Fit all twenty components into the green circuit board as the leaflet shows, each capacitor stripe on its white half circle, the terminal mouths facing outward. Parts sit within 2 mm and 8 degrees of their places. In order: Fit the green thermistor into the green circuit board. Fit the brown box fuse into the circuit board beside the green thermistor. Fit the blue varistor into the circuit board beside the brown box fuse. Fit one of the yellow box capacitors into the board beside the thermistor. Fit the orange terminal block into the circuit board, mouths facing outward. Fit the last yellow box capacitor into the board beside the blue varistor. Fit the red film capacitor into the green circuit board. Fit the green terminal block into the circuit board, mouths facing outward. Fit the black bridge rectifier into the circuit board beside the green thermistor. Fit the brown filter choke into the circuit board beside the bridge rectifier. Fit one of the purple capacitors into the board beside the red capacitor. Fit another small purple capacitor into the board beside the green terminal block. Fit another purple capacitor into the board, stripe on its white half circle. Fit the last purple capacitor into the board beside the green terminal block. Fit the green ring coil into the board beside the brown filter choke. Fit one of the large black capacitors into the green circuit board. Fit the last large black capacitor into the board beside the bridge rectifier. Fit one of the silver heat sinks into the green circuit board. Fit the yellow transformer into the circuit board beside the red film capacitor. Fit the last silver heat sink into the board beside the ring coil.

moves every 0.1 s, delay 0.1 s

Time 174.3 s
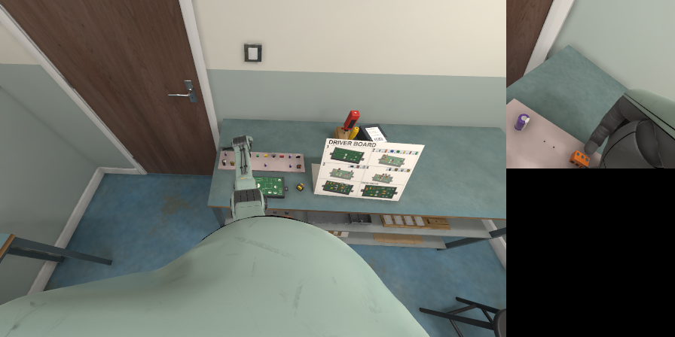C558 R486727419500600500510500599009t519536649i521575650m508552590r486549579e497644306

hold
hold
Rt500505500i500498501
Rt500507500i500496501
Ri501495500
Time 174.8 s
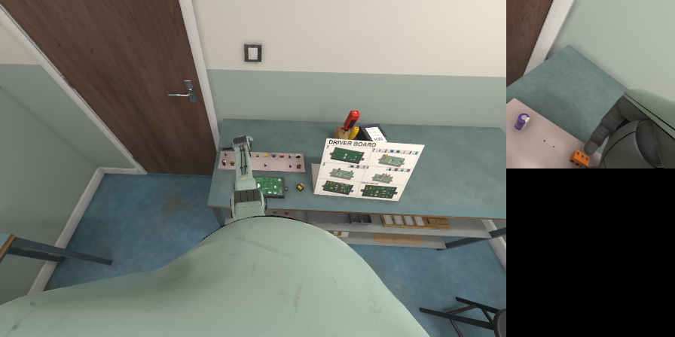C558 R486727419500600500510500599007t520538649i521575651m508552590r486549579e497644306

Rt500506500i501493500
Rt500505500i501493500
Rt500502499i500497499
Rt501506497i501494497m500500498r500500499
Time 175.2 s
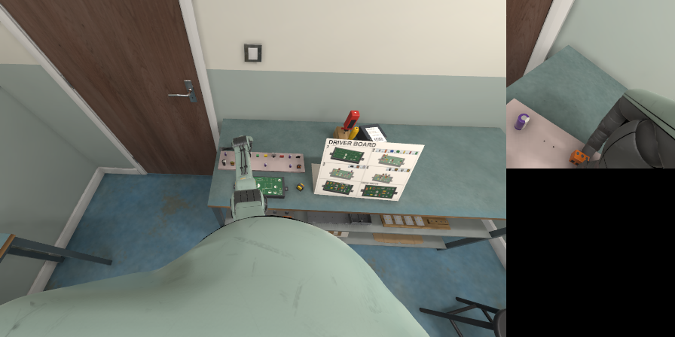C558 R486726419500600500510500599000t519542650i521570652m508552590r486549579e497644306

Rt501510496i501491496m500500496r500500496
hold
Rm500500496r500500497
Rm500500496r500500497
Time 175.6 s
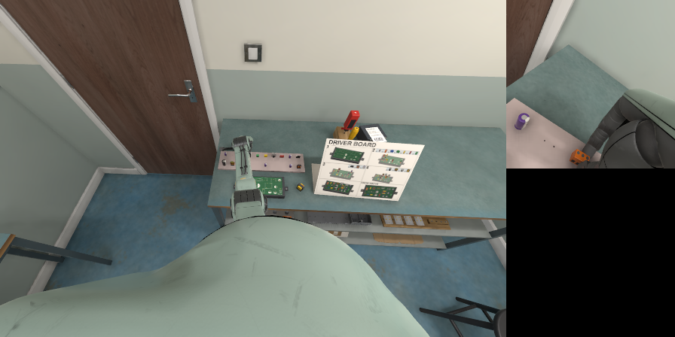C558 R486727419500600500511500599000t520543648i521569650m508552586r486549576e497644306

Rr500500497
Rm500500496r500501497
R500496500m500500496r500501497
R500490500500501500500
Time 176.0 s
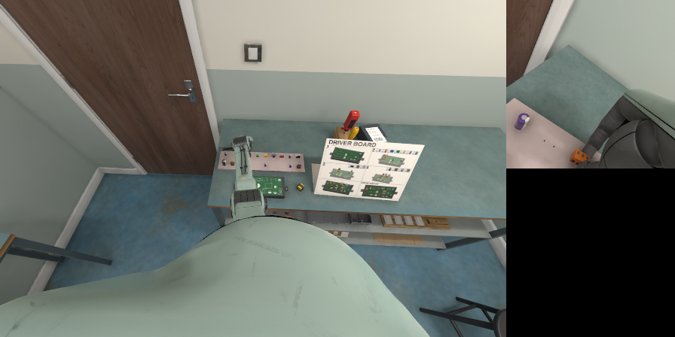C558 R486727419500600500511500599000t520543648i521569650m508553582r486549573e497644306

R500485497500504500500m500500497r500501497
R499482491500509500500m500500497r500501497
R499483484500515500500
R500488478500521500500m500501498r500501498
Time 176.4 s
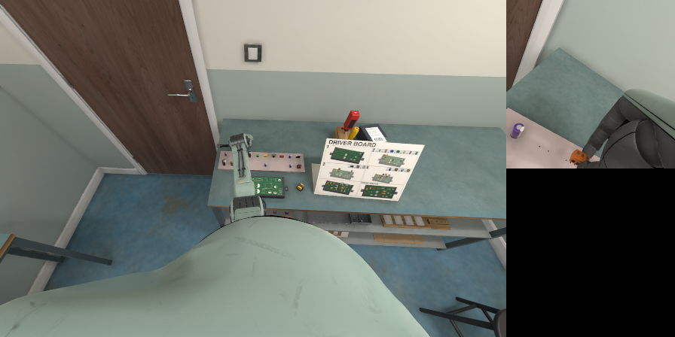C558 R486720417500600500518500598000t520543648i521569650m508553578r486551569e496647302

R500494475500524499500
R500498473500526499500
R500500473500527500500
R500501473499526500500
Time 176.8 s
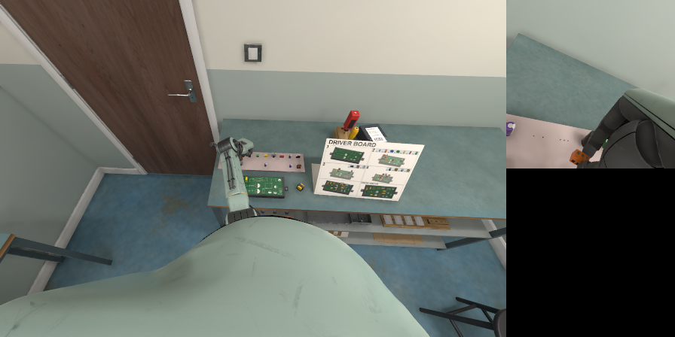C558 R486717405500600502555499584000t519543648i521569650m508554576r486552567e493652293

R499500474499526499500
R499500473499527499500
R499501473499526499500
R500501473499526499500
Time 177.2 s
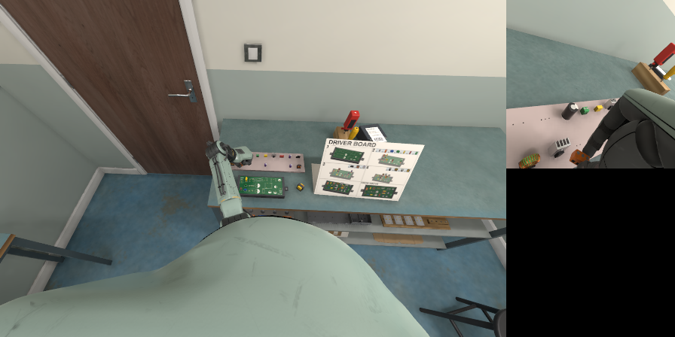C558 R486717393500600502583499555000t519543648i521569650m508554576r486552567e489654290

R500500474499526500500
R499500474498526500500
R500501474498526500500
R499501476499524499500
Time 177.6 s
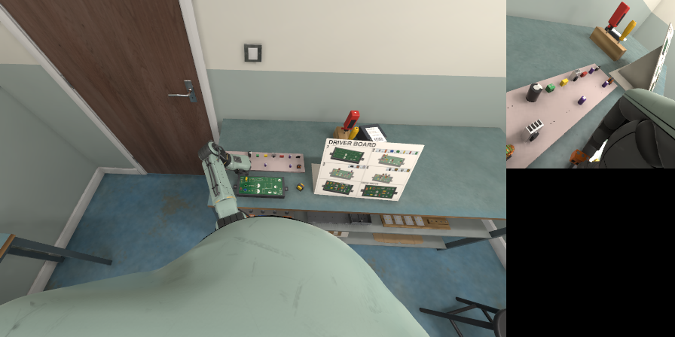C558 R485717381500600502598499518000t519543648i521569650m508554576r486552567e486653290

R499501479499521499500
R500503483498517500500
R500505489498511500500
R501507495499505500500
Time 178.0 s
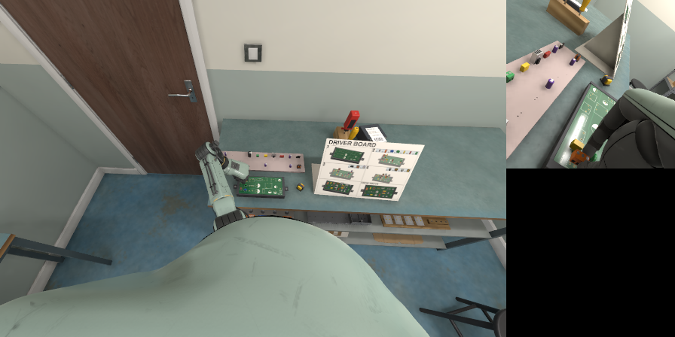C558 R485718372501600501599499489000t519543648i521569650m508554576r486552567e485652291

R500507499
hold
R500500500
hold
hold
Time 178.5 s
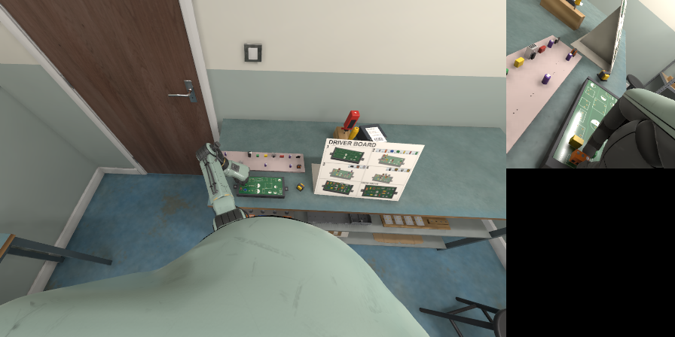C558 R485720372501600500599499487000t519543648i521569650m508554576r486552567e485652292

R501501500500501500500
R501502499
hold
R500501500
hold
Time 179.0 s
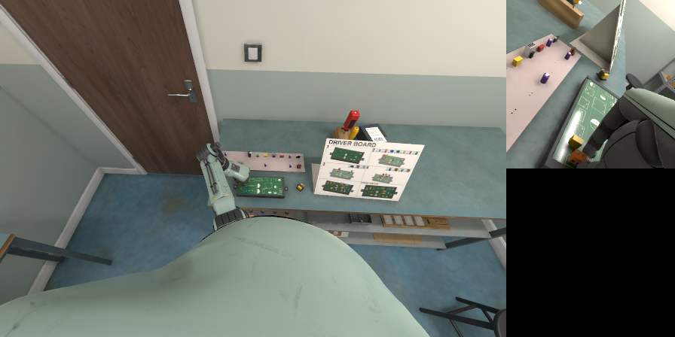C558 R486721371501600500599499486000t519543648i521569650m508554576r486552567e485652292

R500501500
R500502500
R500503500
hold
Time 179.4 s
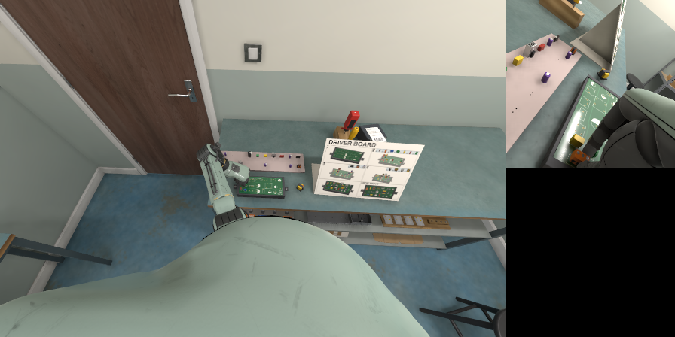C558 R486721372501600500599499486000t519543648i521569650m508554576r486552567e485652292

hold
hold
R500501500
R500502500
hold
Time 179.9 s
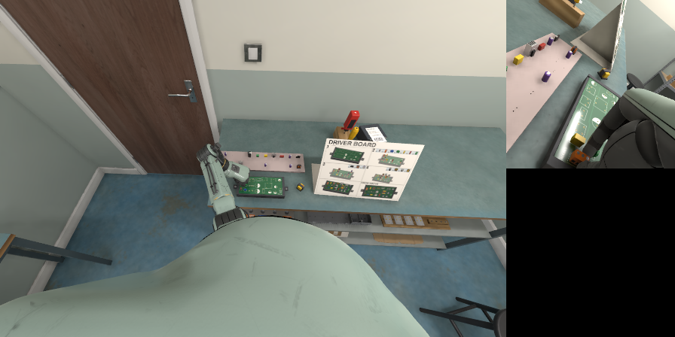C558 R485722372501600500599499486000t519543648i521569650m508554576r486552567e484652292

hold
Rt501506499i501493498
Rt500502499i500498499
Rt500499500i500501500
hold
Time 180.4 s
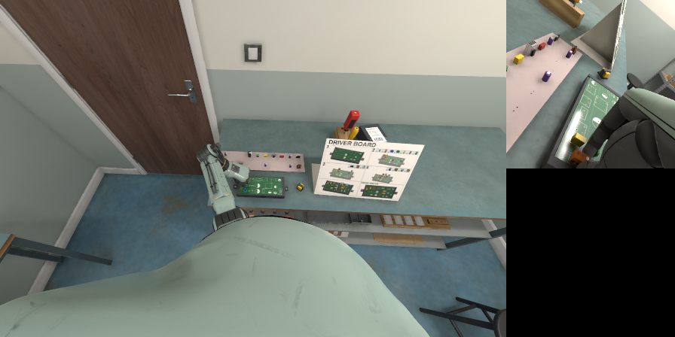C558 R485722372501600500599499486000t519542649i521570650m508554576r486552567e484651292

Rt500499500i500501500
Rt500499500i500501500
Rt500497500i499503500
hold
hold
